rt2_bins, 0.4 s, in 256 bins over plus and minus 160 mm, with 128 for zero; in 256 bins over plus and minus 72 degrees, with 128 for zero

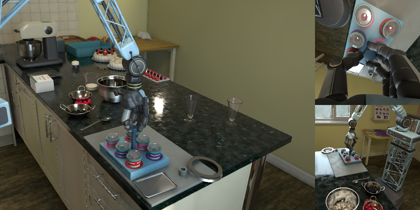R 618 -248 173, 0 -1 -100, 100 8 0, 32, tips 0 -22 174, 30 9 174, 0 33 178, -30 7 173. Camera -228 -998 782, 73 55 -41, 61 -79 5

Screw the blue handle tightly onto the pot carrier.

0 129 130 128 128 127 62 226 128 128 128 128 128 128 128 128 128 128 128 128
